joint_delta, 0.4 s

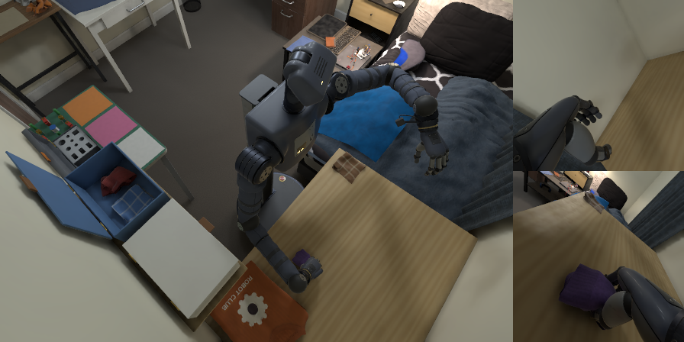R joints 5 18 9 88 55 -95 -88, 419 -275 -3, 0 1 -100, 13 99 1, 17, tips 17 33 123, 21 65 125, 4 65 124, -13 63 122, -28 64 109. L joints 50 67 -32 125 72 -62 19, 509 221 390, 26 -17 -95, -80 51 -31, 50, tips 15 -14 124, 21 -79 126, 4 -79 125, -12 -80 122, -28 -82 109. Torso joints 790. Base. Camera 377 -517 1310, -31 31 -90, 74 67 -3

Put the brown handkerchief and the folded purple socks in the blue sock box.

R500502501516503490513485t500509497i500493498m500498499r501498500l500499500 Lt500500500i500500500m500500500r500500499l500500500 B500500500
